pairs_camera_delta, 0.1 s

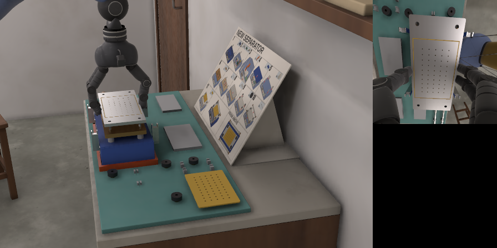R -180 -55 1392, 1 92 40, -97 10 -20, 100, tips 0 -63 177, 15 59 178, -15 59 178. Base. Camera 650, -2 -91 -41

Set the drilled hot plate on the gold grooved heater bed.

position x=-1 y=+1 z=+1 rotation rx=+0.1 ry=+0.1 rz=+0.0 grip=-15 thumb thumb_x=+0 thumb_y=+23 thumb_z=-1 index index_x=+0 index_y=-20 index_z=-1 middle middle_x=+0 middle_y=-18 middle_z=-1 | base forward=+0 left=+0 turn_left=+0.0
